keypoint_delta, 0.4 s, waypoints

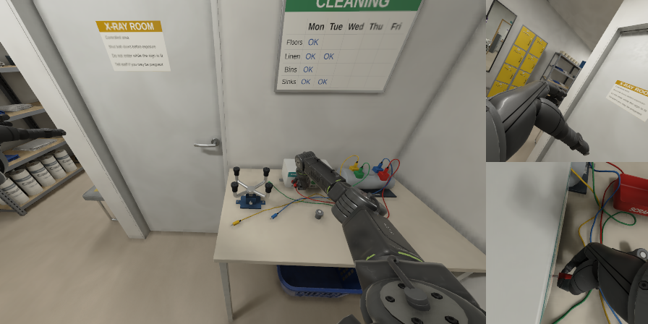R 275 557 645, -39 78 49, 76 58 -30, 3, tips 12 28 105, 14 49 106, 5 38 53, -9 36 47, -18 35 43. L -401 111 293, 2 18 98, 97 23 -6, 81, tips 13 10 103, 18 -89 104, 3 -89 105, -11 -90 102, -24 -88 86. Base. Head -28 33. Camera 605, 0 55 84, 100 0 0

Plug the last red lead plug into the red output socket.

R501495511501510485495504487t506525489i505475487m500500500r500500500l501499500 L500500500 B500500500 E501501
